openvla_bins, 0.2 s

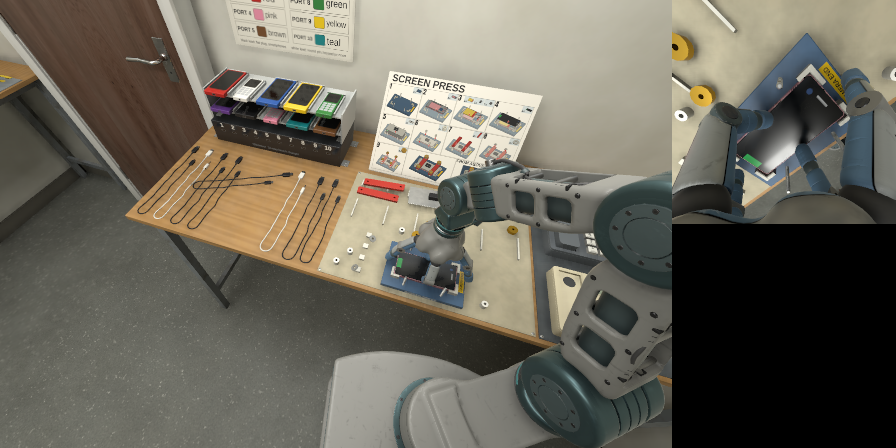R 230 105 737, 0 61 79, -32 75 -58, 47, tips 0 -31 156, 97 0 156, 0 35 158, -97 0 156. Base. Camera 692, 0 -60 -80

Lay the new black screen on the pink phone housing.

128 128 128 128 128 128 51 128 120 130 137 128 123 128 137 131 117 128 122 128 128 128
